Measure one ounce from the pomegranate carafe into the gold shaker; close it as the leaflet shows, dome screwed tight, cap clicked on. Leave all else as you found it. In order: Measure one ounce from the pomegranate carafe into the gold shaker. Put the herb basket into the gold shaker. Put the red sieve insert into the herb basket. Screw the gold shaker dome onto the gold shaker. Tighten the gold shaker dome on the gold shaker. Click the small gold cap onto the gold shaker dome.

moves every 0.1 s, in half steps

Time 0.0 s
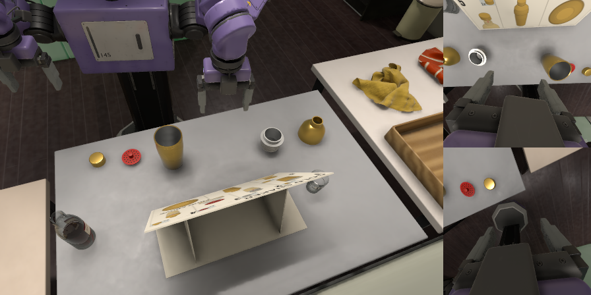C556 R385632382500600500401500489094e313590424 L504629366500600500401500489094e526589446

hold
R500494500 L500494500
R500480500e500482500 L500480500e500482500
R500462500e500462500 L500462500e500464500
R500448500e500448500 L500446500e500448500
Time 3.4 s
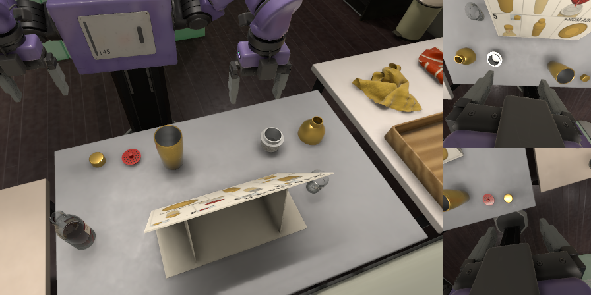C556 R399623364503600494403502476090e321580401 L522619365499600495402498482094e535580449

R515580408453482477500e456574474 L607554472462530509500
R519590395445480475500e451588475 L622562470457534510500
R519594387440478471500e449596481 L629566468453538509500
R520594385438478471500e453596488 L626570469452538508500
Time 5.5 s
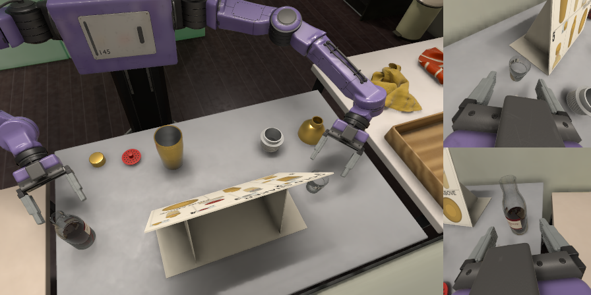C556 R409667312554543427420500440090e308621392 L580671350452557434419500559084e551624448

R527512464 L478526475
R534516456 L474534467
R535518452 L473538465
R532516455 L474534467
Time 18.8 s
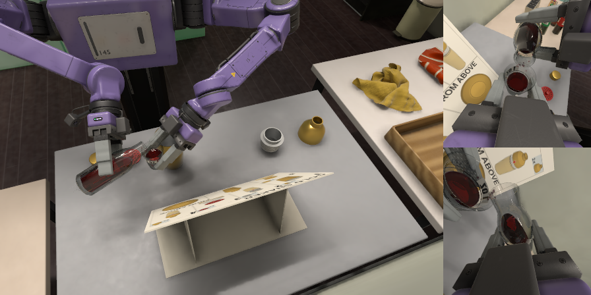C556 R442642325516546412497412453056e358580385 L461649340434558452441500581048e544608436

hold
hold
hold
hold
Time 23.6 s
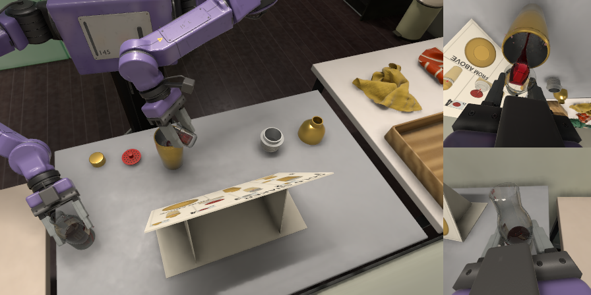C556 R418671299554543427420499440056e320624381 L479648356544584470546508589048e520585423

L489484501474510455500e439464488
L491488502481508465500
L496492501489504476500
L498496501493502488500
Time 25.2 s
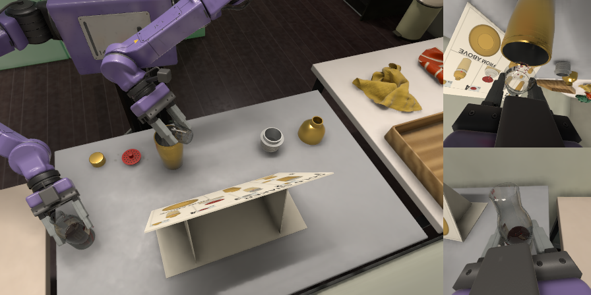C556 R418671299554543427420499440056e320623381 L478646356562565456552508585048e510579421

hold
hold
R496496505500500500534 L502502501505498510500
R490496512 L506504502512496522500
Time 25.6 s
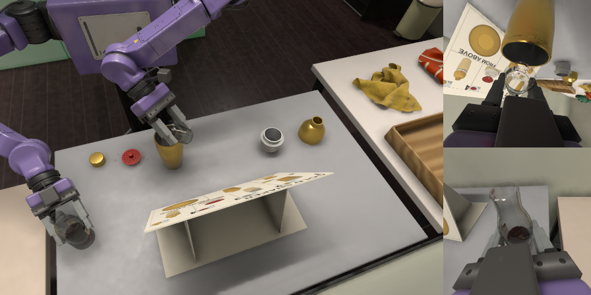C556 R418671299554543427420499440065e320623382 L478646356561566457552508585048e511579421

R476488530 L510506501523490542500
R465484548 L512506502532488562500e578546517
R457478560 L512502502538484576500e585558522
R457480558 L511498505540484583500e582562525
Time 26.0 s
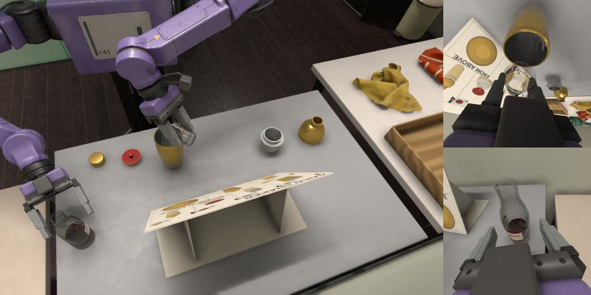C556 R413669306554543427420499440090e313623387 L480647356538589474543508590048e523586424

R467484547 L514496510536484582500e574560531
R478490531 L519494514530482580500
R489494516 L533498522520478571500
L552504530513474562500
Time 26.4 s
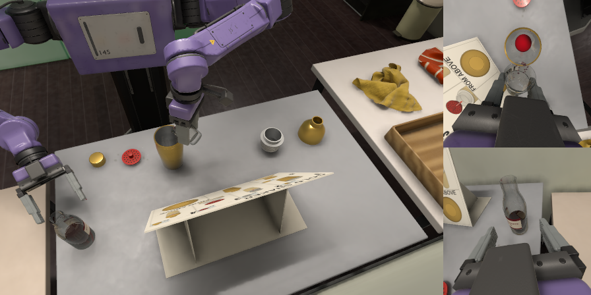C556 R408666313554543427420499440090e307622393 L483646358492599494529508595048e536596430

L577512536506468550500
L597518531501464540500
R499500502 L613520519497462532500
L624518506494460527500
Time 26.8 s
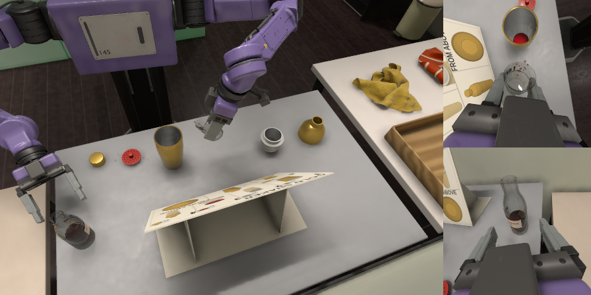C556 R408666313554543427420499440090e307622393 L498649364466593490505512599048e548606447

L630516493494460527500
R500500500 L632512483494458527500
L634512478492460527500
L635510474492458527500e510532530
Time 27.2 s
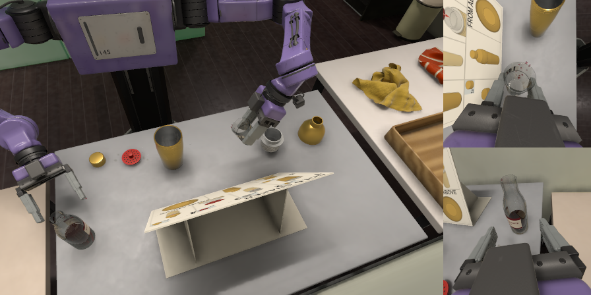C556 R408666313554543427420499440090e307622393 L522651362454586477478515597048e552613458

L635512474493460525500e506528521
L635510474492458527500
L630516472492460527500
L623526466492458527500
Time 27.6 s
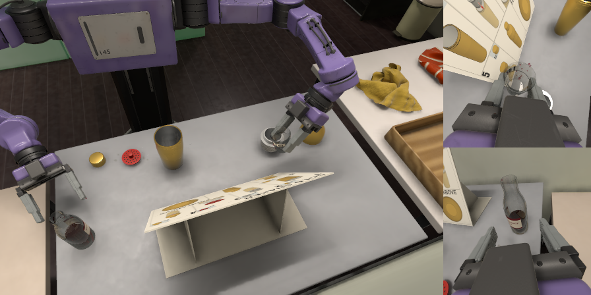C556 R408666313554543427420499440090e307622393 L543653358449577463456513589048e553618460

L609542458492458527500
L597558448492458527500
L580574443493460525500
L566584440493464523500
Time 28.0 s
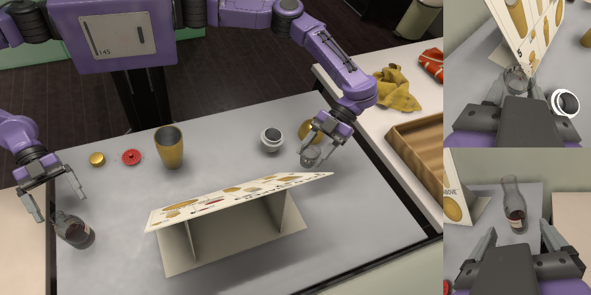C556 R408666313554543427420499440090e307622393 L564663349448565444431507572048e552621453

L550582446494470519500
L536574457495476515500
L519558472497484510500
L507546485
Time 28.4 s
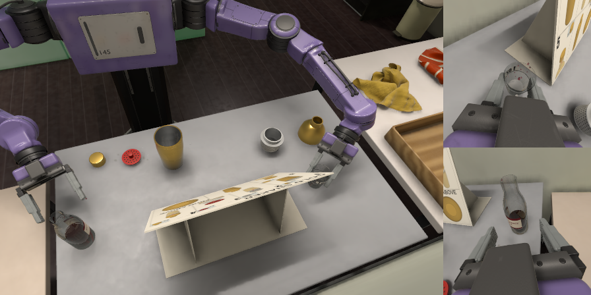C556 R408666313554543427420499440090e307622393 L572677341451558435420501560048e549627443

L500530494
L497520497
hold
hold
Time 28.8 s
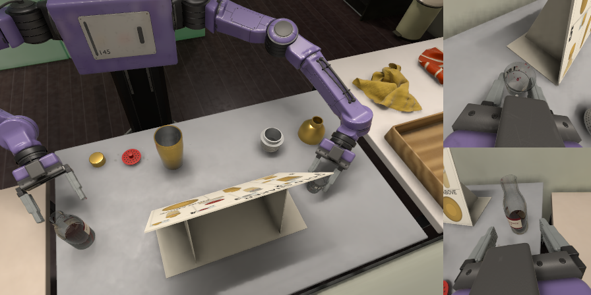C556 R408666313554543427420499440090e307622393 L572681341452557434419500559048e548629441

hold
hold
hold
hold
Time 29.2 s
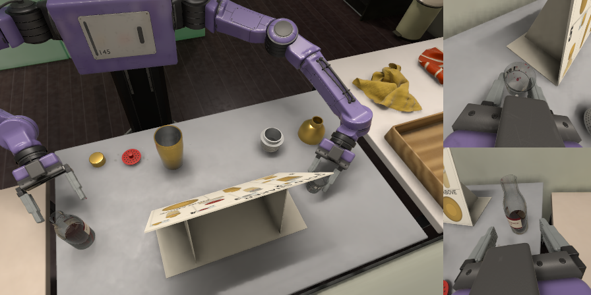C556 R408666313554543427420499440090e307622393 L572681341452557434419500559048e548629441

R501500498
hold
hold
L500502500
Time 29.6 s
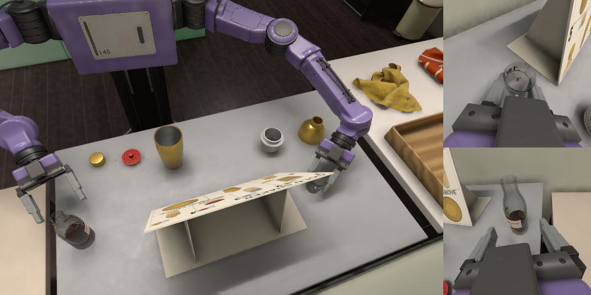C556 R408666313554543427420499440090e307622393 L572681341452557434419500559048e548629441

hold
hold
L502500501500500500537
L503496505
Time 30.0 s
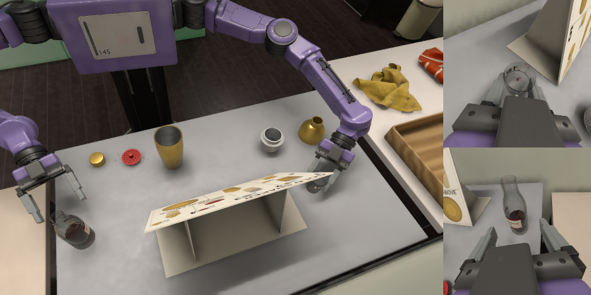C556 R408666313554543427420499440090e307622393 L572681341451557434420500559063e548630441

L512484516
L520470529
L527454544502500499500
L524442551506502493500
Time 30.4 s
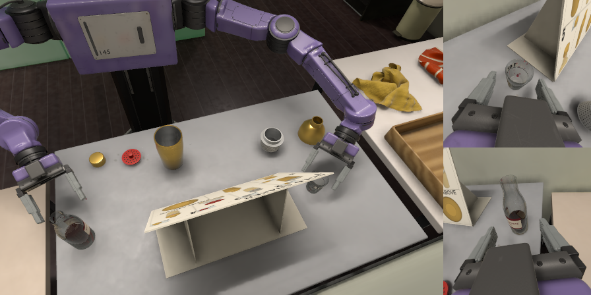C556 R408666313554543427420499440090e307622393 L575677345452558434419500559085e550627445

L510428555515504486500
L489420557526508476500e516460563
L459420561537512467500e513460562
L437428564546516459500
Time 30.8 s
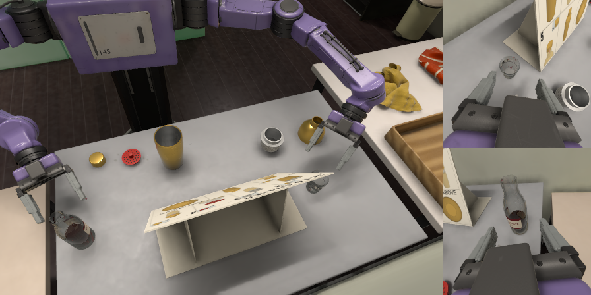C556 R408666313554543427420499440090e308622393 L574664355457571444422502563085e553620456

L419450569552518453500
L410474575553518449500
L407502579552516451500
L408520577549516454500
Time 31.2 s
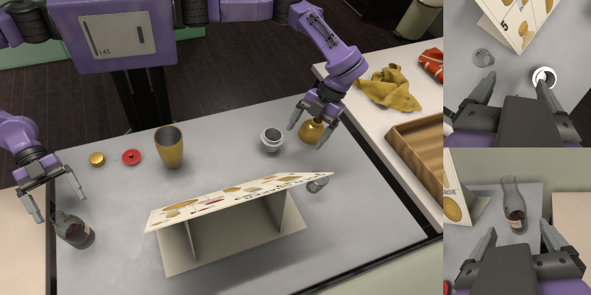C556 R408666313554543427420499440090e308622393 L559658368478594473429503571085e553616464

L417528569543514461500
R500500500 L431526556535512469500
L451520539525508478500
L467514526517506486500
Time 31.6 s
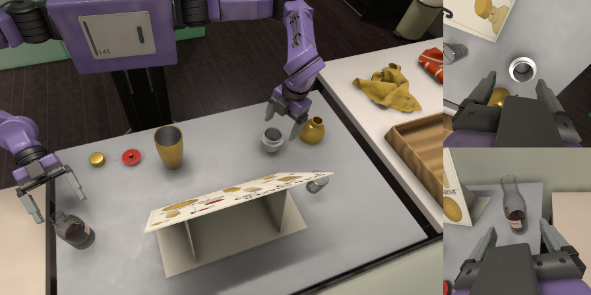C556 R408666313554543427420499440090e308622393 L548662378496600494435502576085e553615464

L483508514511504493500
hold
L498500501502500501500
hold
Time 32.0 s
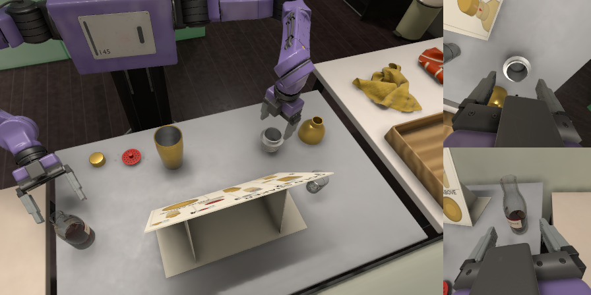C556 R408666313554543427420499440090e308622393 L545663380500600500436500577085e553614463

hold
hold
L500506500
L500516500
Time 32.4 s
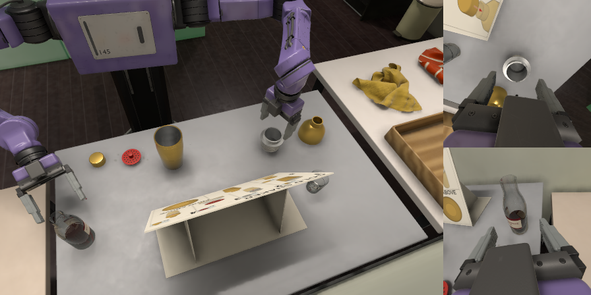C556 R408666313554543427420499440090e307622393 L544663380500600500436500577085e553614463

L500530500
L500542500
L500548500
L500548500
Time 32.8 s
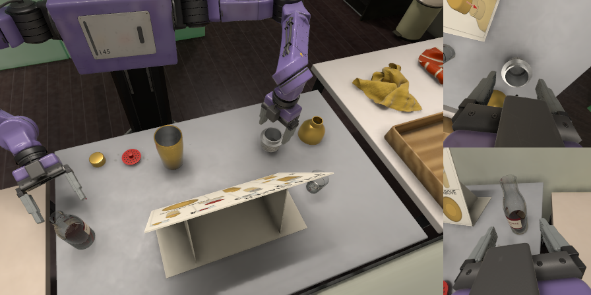C556 R408666313554543427420499440090e307622393 L544670380500600500436500577085e553615463

L499536502
L499524502
hold
L500504500
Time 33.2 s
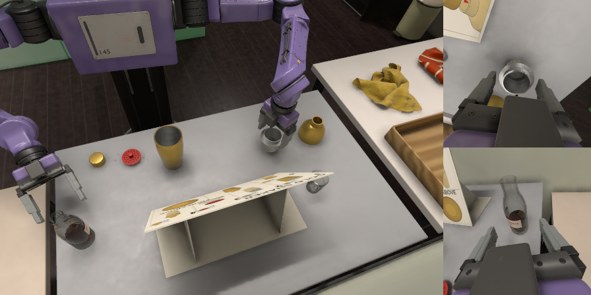C556 R408666313554543427420499440090e307622393 L544675380500600500436500577085e553616463

hold
L500500500500500500460
L500500500500500500460
L500500500500500500460
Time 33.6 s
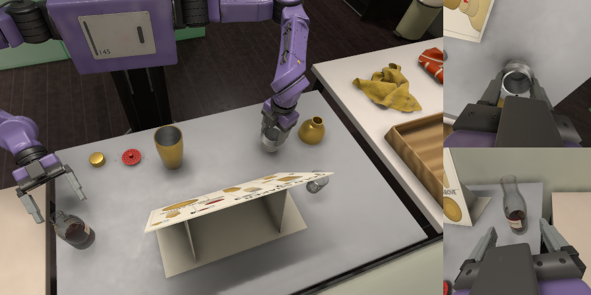C556 R408666313554543427420499440090e307622393 L544675380500600500436500577057e553616463

L500500500500500500490
L500500500500500500490
L500500500500500500490
hold
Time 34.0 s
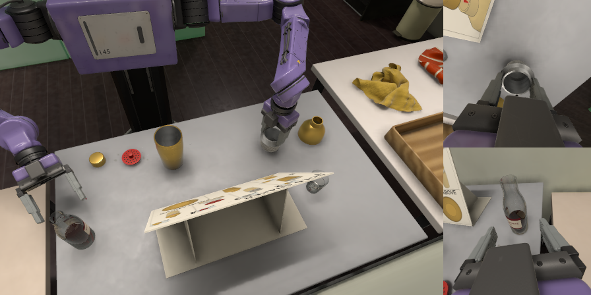C556 R408666313554543427420499440090e307622393 L545675380500600500436500577057e553616463

hold
hold
hold
L500494500
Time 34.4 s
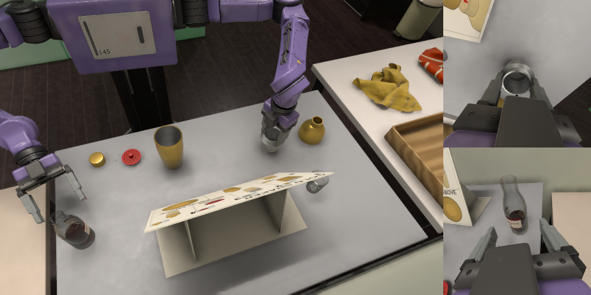C556 R408666313554543427420499440090e307622393 L545675380500600500436500577057e553616463

L498486499
L490470499
L476454495
L453438490
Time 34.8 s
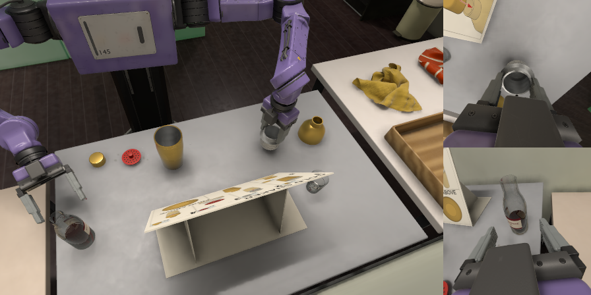C556 R408666313554543427420499440090e307622393 L543671380500600500436500577057e553615463

L430428483
L406422478e487462459
L393420474
L387422474
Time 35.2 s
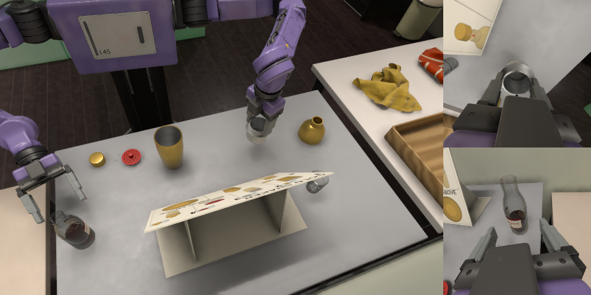C556 R408666313554543427420499440090e307622393 L528658376500600500436500577057e551609457

L385420474
L385418474
L385418474
L387422474e448436443
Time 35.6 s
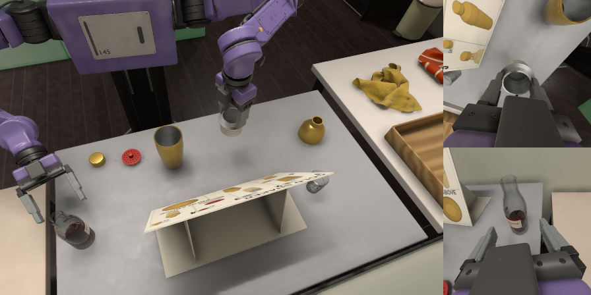C556 R408666313554543427420499440090e308622393 L508643371500600500436500577057e544596446

L385428474e442442443
L385444474e438450442
L383462473e434454442
L387484474e439466446
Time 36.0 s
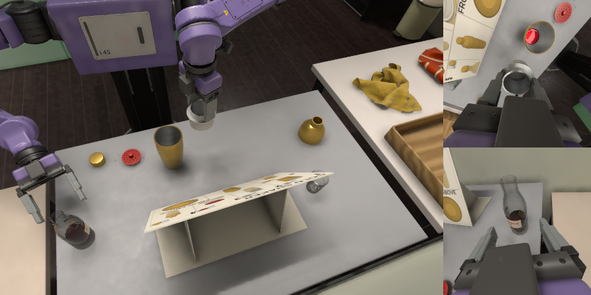C556 R408666313554543427420499440090e307622393 L487633367500600500436500577057e533586436

L396502477e443478447
L414516480e453490455
L432522484e463496462
L452520488e475500474
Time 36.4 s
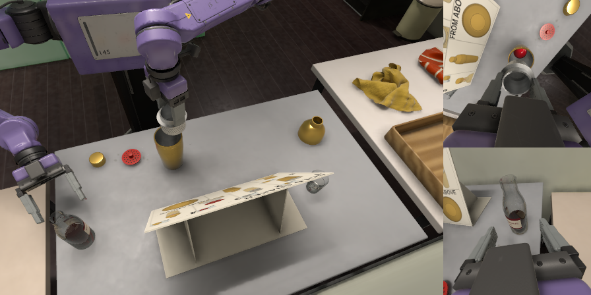C556 R408666313554543427420499440090e307622393 L471634363500600500436500577057e524583427

L469514493
hold
hold
L500500500
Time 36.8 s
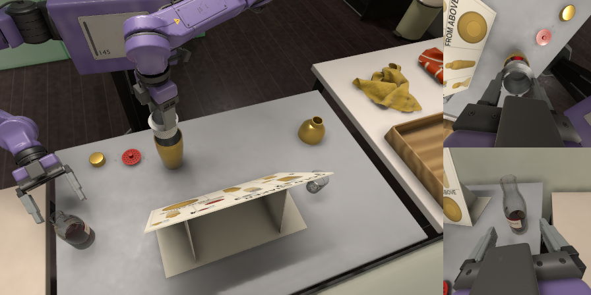C556 R408666313554543427420499440090e307622393 L467636362500600500436500577057e522583425

hold
hold
L500502500
L502508501
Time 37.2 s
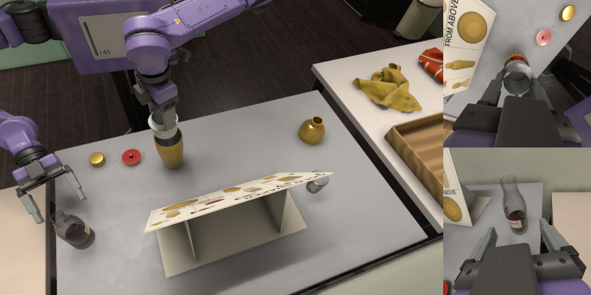C556 R408666313554543427420499440090e307622393 L467636362500600500436500577057e522583425

L504516501
L506522502
L504524501
L504524501
